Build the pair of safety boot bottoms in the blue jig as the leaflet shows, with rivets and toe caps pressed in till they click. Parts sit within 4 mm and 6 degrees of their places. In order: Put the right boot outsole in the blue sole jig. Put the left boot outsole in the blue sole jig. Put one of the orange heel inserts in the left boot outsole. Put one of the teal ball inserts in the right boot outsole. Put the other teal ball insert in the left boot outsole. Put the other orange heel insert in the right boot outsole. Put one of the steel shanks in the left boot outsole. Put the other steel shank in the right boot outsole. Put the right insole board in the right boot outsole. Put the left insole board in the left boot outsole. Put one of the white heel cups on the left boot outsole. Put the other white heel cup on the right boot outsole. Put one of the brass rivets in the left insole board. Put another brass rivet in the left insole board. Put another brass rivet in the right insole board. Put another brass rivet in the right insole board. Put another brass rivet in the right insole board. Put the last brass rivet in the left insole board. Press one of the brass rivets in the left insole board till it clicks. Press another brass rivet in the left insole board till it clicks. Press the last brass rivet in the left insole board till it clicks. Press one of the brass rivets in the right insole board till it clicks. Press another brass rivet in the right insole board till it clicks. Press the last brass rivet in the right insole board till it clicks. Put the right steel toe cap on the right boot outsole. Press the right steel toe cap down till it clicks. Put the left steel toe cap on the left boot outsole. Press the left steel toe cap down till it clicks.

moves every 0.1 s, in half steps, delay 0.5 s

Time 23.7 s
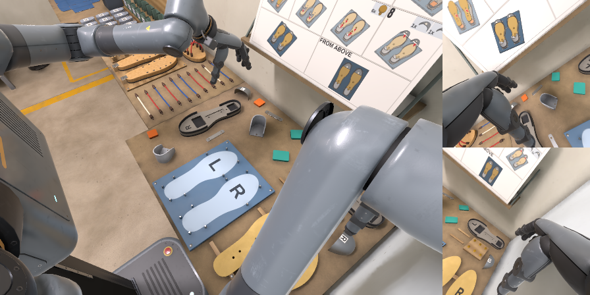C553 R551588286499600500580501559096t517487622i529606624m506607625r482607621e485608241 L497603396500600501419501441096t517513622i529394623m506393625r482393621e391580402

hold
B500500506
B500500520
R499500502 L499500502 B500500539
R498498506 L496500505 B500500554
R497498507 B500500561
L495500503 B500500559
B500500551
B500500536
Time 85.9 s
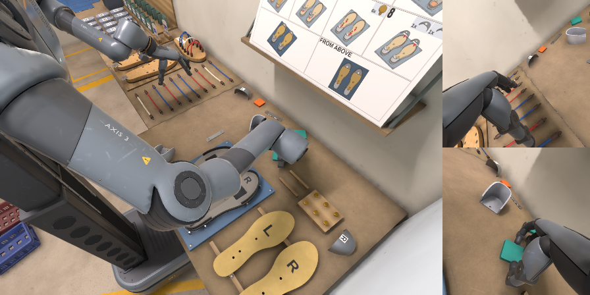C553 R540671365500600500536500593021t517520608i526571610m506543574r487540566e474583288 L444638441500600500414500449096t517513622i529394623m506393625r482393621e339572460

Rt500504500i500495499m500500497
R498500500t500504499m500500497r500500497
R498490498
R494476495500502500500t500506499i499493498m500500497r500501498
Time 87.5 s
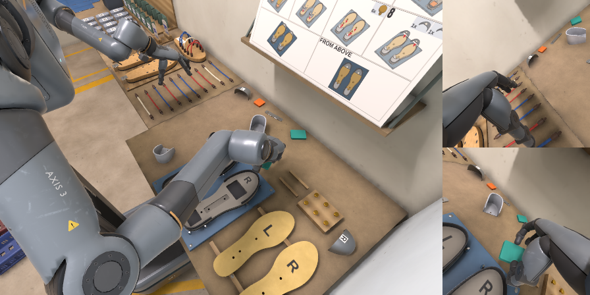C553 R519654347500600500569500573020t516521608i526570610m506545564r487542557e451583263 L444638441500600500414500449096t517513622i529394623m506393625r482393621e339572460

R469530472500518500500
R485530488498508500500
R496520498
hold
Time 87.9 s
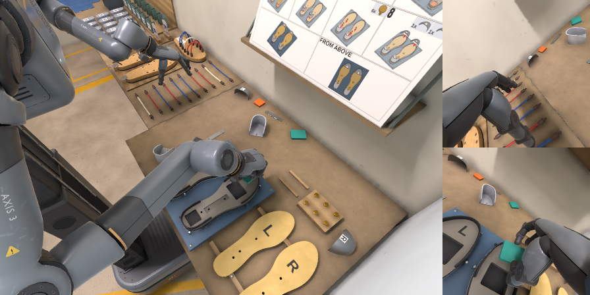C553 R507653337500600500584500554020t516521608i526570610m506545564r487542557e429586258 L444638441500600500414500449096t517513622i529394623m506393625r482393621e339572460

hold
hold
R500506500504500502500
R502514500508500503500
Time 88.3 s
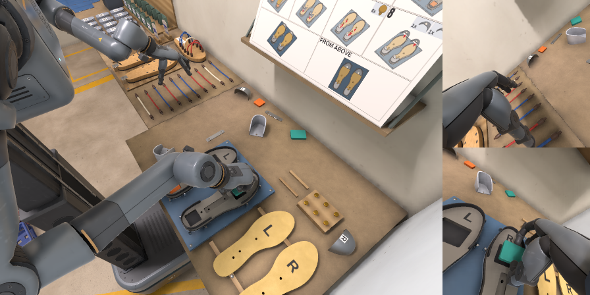C553 R499659330499600499591501541020t516521608i526570610m506545564r487542557e415587260 L444638441500600500414500449096t517513622i529394623m506393625r482393621e339572460

R504520500506500503500
R502524500504500502500
R500518500
R498510500
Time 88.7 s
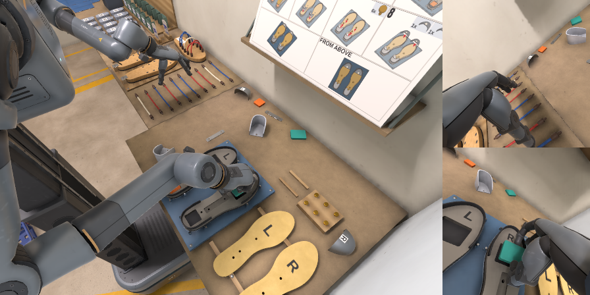C553 R499659330499600500591501541020t516521608i526570610m506545564r487542557e415588260 L444638441500600500414500449096t517513622i529394623m506393625r482393621e339572460

R498508500
hold
hold
R498506498
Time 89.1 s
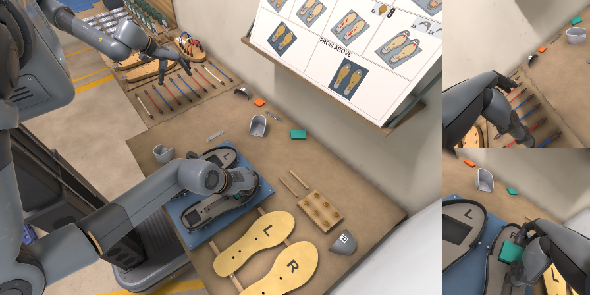C553 R499664331497600504591501541020t516521608i526570609m506545564r487542557e416588261 L444638441500600500414500449096t517513622i529394623m506393625r482393621e339572460

R496504496
hold
R496506498
hold
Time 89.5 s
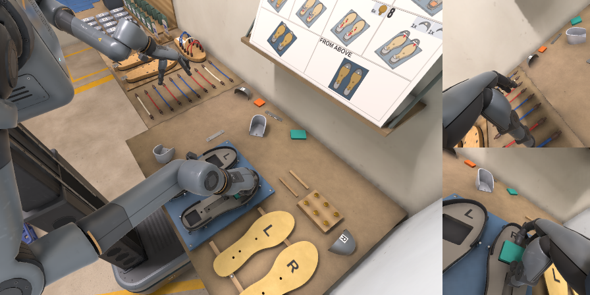C553 R499664331498600504591500541020t516520609i526570608m506545564r487542557e416588261 L444638441500600500414500449096t517513622i529394623m506393625r482393621e339572460

hold
R498506498
R498504498
R498498498
R498492498
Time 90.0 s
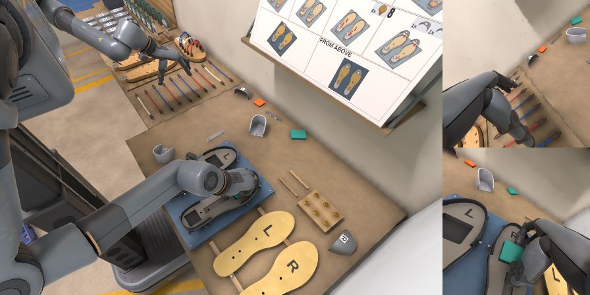C553 R499664331498600504591500541020t516520609i526570608m506545564r487542557e415588261 L444638441500600500414500449096t517513622i529394623m506393625r482393621e339572460

R500488500
R500488500
hold
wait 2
R502506500502498500500
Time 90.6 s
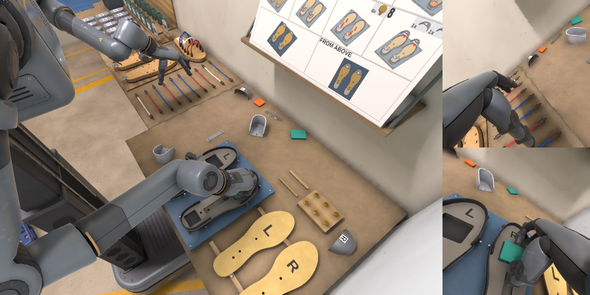C553 R499663330497600504591501541020t516521608i526570609m506545564r487542557e415588260 L444638441500600500414500449096t517513622i529394623m506393625r482393621e339572460

R502512502502494500500
R500514502
R500514500t502507497i499493497m500500499r500501499
hold
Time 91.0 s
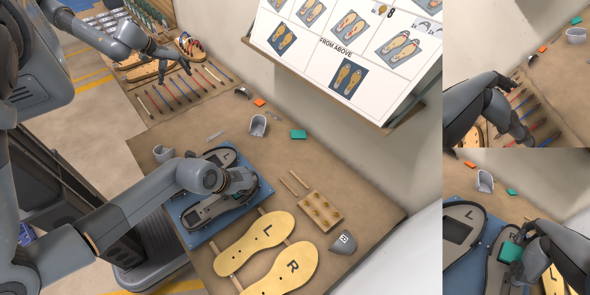C553 R499662330497600504591501541020t516521608i526570609m506545564r487542557e415587260 L444638441500600500414500449096t517513622i529394623m506393625r482393621e339572460

hold
hold
R498506498
R496504498
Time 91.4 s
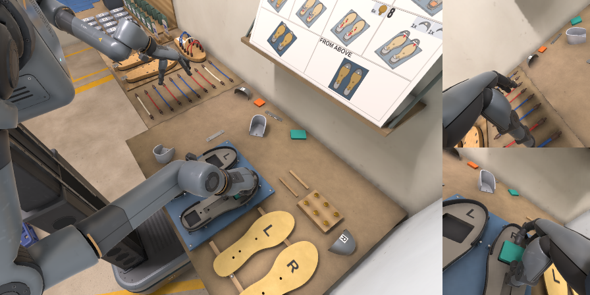C553 R499664331497600504590501543020t516521608i526570609m506545564r487542557e416587260 L444638441500600500414500449096t517513622i529394623m506393625r482393621e339572460

R496506498
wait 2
R496502498
R498496498
R498492498
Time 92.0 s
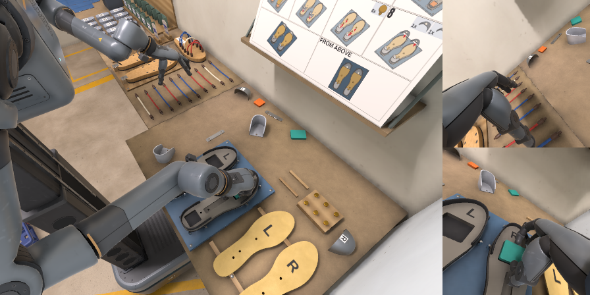C553 R499664331498600505590500543020t517521608i526570608m506545563r486543556e416587260 L444638441500600500414500449096t517513622i529394623m506393625r482393621e339572460

R500488500
R500492500
R500496500
hold
hold
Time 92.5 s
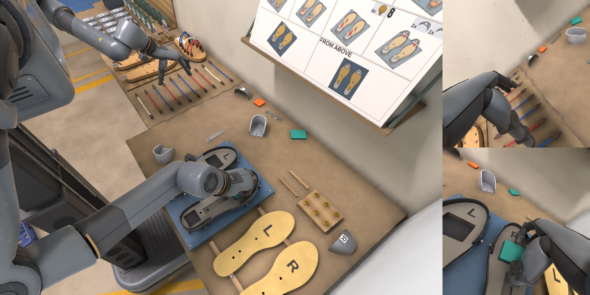C553 R498664330497600505590501543020t517521608i526571609m506545563r486543556e416587260 L444638441500600500414500449096t517513622i529394623m506393625r482393621e339572460

R500506500502498502500
R500512500
R500512500502498502500
R500512500
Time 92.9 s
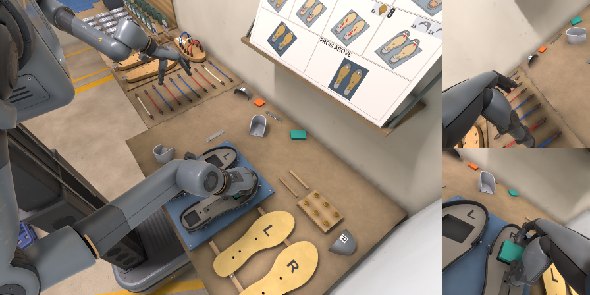C553 R498662330497600504590501543020t517521608i526571609m506545563r486543556e416587259 L444638441500600500414500449096t517513622i529394623m506393625r482393621e339572460

hold
hold
hold
R500500500t501503499i500496499
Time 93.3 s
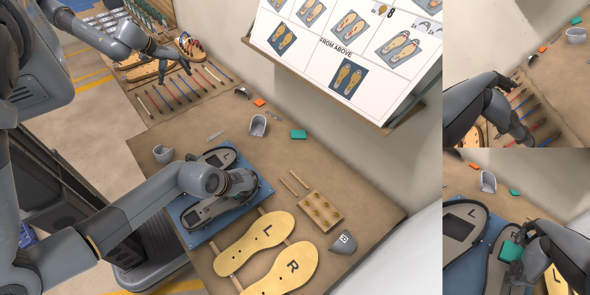C553 R498663330496600505590501544020t517521608i526571609m506545563r486543556e417587259 L444638441500600500414500449096t517513622i529394623m506393625r482393621e339572460

Rt499500500i500499500
Rt500499500i500501500
Rt500498500i500502500
Rt500497500i500503500
Rt500495500i500506500m500499505r500498504
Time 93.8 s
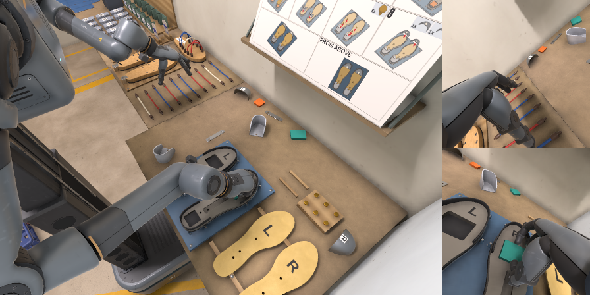C553 R498665330495600505590502544020t517521608i526571609m506545563r486543556e417587259 L444638441500600500414500449096t517513622i529394623m506393625r482393621e339572460

Rm500498507r500499505
Rm500498507r500499505
Rm500500506r500499506
Rm500501505r500499505
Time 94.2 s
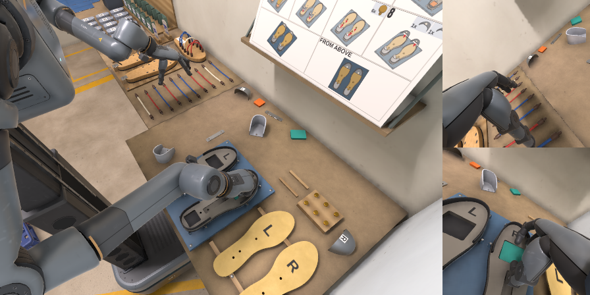C553 R498665330495600506590502544022t517520608i526572609m506545563r486543556e417587259 L444638441500600500414500449096t517513622i529394623m506393625r482393621e339572460

Rr500499504
hold
hold
R502486502t500499500
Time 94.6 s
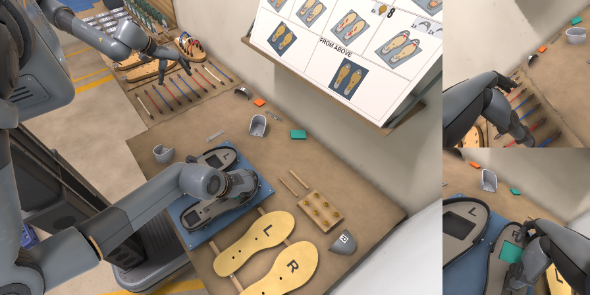C553 R498665330495600506590502544028t517516608i527577610m506542570r487542561e417587259 L444638441500600500414500449096t517513622i529394623m506393625r482393621e339572460

R505472507498498498500
R521460525494490495500
R541454545489482491500
R558452559485476488500
R565454566485472486500
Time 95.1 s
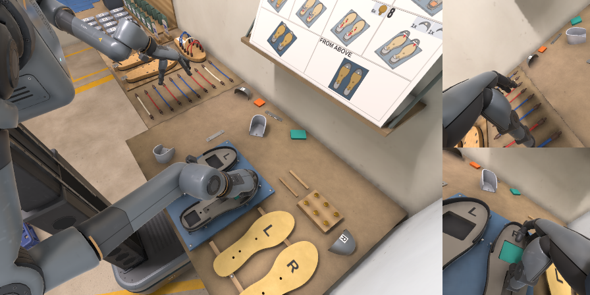C553 R498665330495600506590502544028t517515608i527577610m506544574r487540566e417587259 L444638441500600500414500449096t517513622i529394623m506393625r482393621e339572460

R567456568486472484500
R565456568486472482500
R559456563488474483500
R554462556490476485500
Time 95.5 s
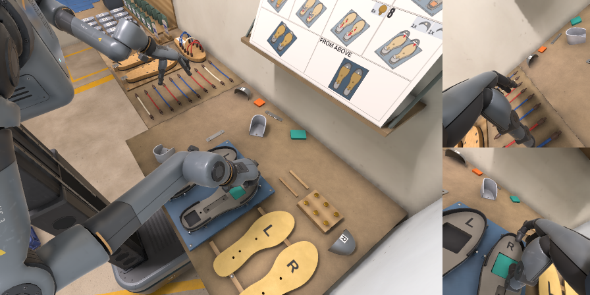C553 R503657335499600501586500551029t517515608i527577610m506544574r487540566e424587259 L444638441500600500414500449096t517513622i529394623m506393625r482393621e339572460

R540472541493482489500
R525482525495488493500e535492514
R511492511e518494504
Re504498500
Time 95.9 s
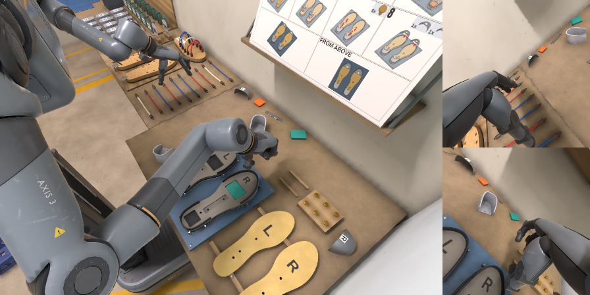C553 R518647350512599491573498568029t517515608i527577610m506544574r487540566e444588265 L444638441500600500414500449096t517513622i529394623m506393625r482393621e339572460

hold
hold
L500502500
R500510500e500510500 L500510500e500510500
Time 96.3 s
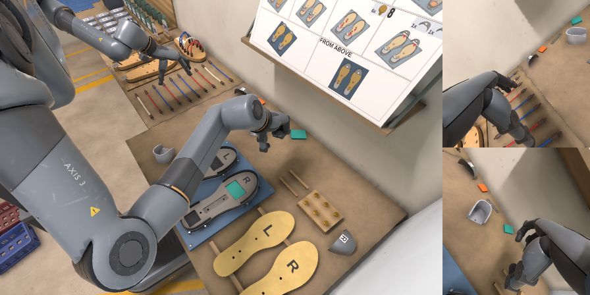C553 R528641359522597486563497578029t517515608i527577610m506544574r487540566e455587271 L444638441500600500414500449096t517513622i529394623m506393625r482393621e339572460

R500526500e500526500 L500526500e500526500
R500542500e498540500 L500540500e500540500
R500548500e498544502 L500548500e500546498
R500550500e498544502 L500550500e500546498
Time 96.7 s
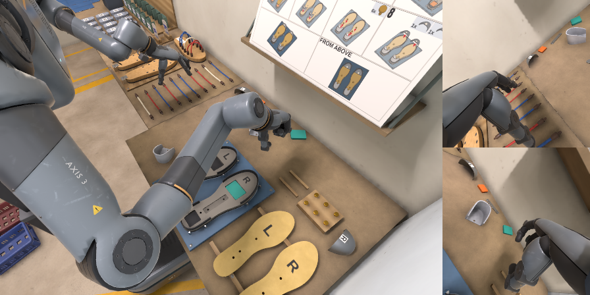C553 R528640359522597486563497578029t517515608i527577610m506544574r487540566e456587271 L444638441500600500414500449096t517513622i529394623m506393625r482393621e339572460

R500544502e500542500 L500544500e500542500
R500530500e502538496 L500530500e500536504
R500512500e502522496 L500512500e500520504
Re500506498
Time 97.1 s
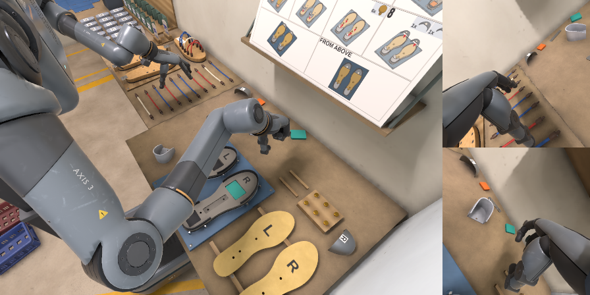C553 R528646359522597487563497578029t517515608i527577610m506544574r487540566e456592271 L444643441500600500414500449096t517513622i529394623m506393625r482393621e339577460

R500498500500500498500
hold
hold
R507498507500498498500
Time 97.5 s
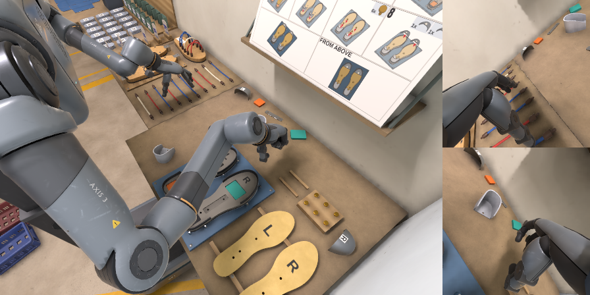C553 R528655359522597487563497578029t517515608i527577610m506544574r487540566e456601271 L444653441500600500414500449096t517513622i529394623m506393625r482393621e339586460

R518494516498494496500
R532486534495486491500
R547482548493480487500
R556484557492476483500
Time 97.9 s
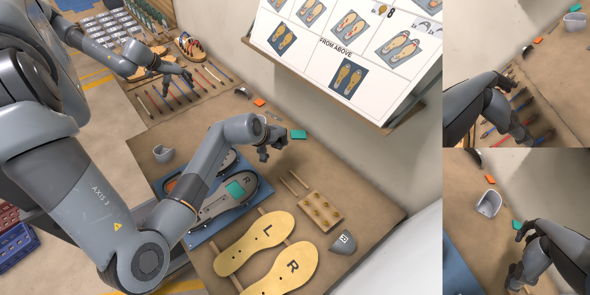C553 R528655359523596487563496578029t517515608i527577610m506544574r487540566e456602271 L444653441500600500414500449096t517513622i529394623m506393625r482393621e339587460

R560494561492474481500
R563508563494472479500
R562520561496474479500
R556528557498476480500
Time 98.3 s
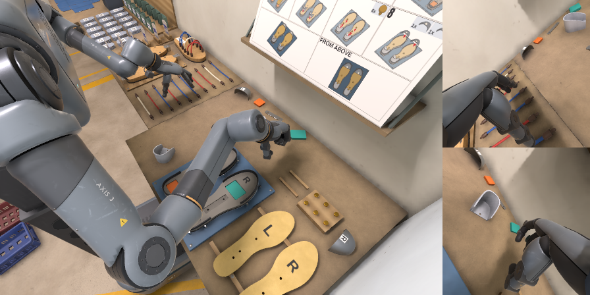C553 R533654363527595486558495581029t517515608i527577610m506544574r487540566e460602274 L444653441500600500414500449096t517513622i529394623m506393625r482393621e339587460

R549534548498478482500
R534528534499484488500
R520518520499490492500
hold
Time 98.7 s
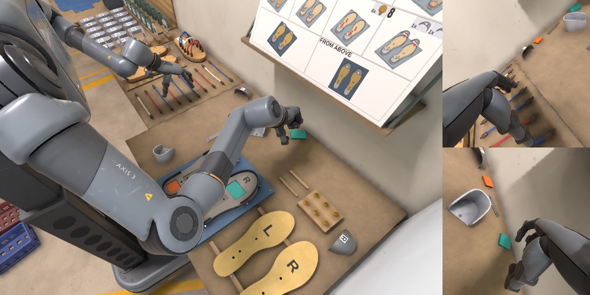C553 R546653376542590487541494591029t517515608i527577610m506544574r487540566e470600285 L444653441500600500414500449096t517513622i529394623m506393625r482393621e339587460

R500502500
hold
R500502500
hold
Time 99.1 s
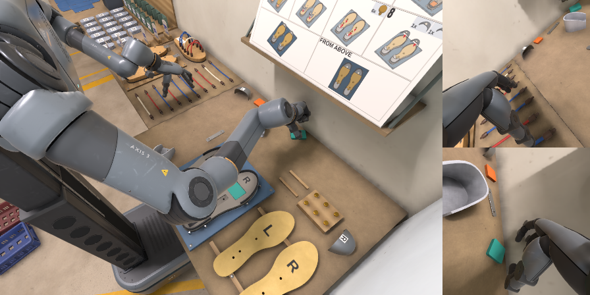C553 R558659387554584493525492596029t517515608i527577610m506544574r487540566e475600297 L444653441500600500414500449096t517513622i529394623m506393625r482393621e339587460

R500502500
R500512500
R500526500502500500500
R500538500
